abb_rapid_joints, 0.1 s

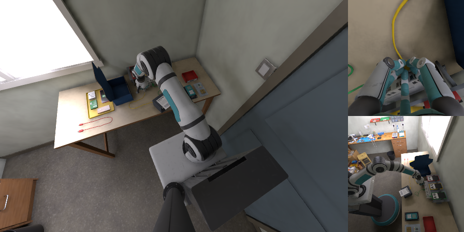R joints -9 57 79 -10 26 22, 757 88 884, 31 -3 -95, 95 -9 31, 16, tips 0 -14 147, 13 -5 146, 13 11 148, -12 11 148, -13 -4 146. Torso joints 766. Base. Camera 0 159 1692, 41 -21 -89, -44 -90 0
MoveAbsJ [-8.6,57.3,79.1,-9.5,26.4,21.9], vmax, fine, tool0;
g_MoveTo 15.5;
Set_thumb [0.0,-14.3,146.7];
Set_index [13.2,-4.7,146.3];
Set_middle [12.6,10.7,147.9];
Set_ring [-12.4,10.9,147.8];
Set_little [-13.2,-4.3,146.3];
Set_torso [765.5];
Set_base [0.0,0.0,0.0];

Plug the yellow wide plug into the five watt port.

MoveAbsJ [-8.6,57.5,78.8,-9.4,26.5,21.7], vmax, fine, tool0;
g_MoveTo 0.8;
Set_thumb [0.0,-14.1,146.6];
Set_index [13.5,-4.6,146.5];
Set_middle [-0.9,12.2,144.0];
Set_ring [1.1,12.9,143.8];
Set_little [-12.8,-4.8,146.9];
Set_base [0.1,0.0,0.0];
